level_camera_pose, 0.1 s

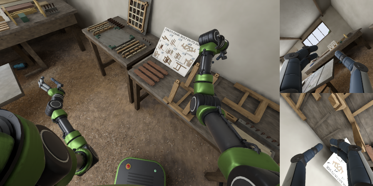R 494 507 622, 35 91 22, -91 39 -13, 18, tips 0 -18 145, 12 17 146, -12 17 147. L -608 585 512, -63 -30 71, 35 71 61, 45, tips 0 32 146, 12 -30 146, -12 -31 146. Base. Head 8 55. Camera 1630, 0 82 57, 100 0 0
R624627405535591522409539487018t500500500i500500500m500500500 L348646378437470571535571561045t500500500i500500500m500500500 B500500500 E500500

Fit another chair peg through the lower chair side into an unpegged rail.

R638632397539592510410540481018 L348646378436470571535571561045
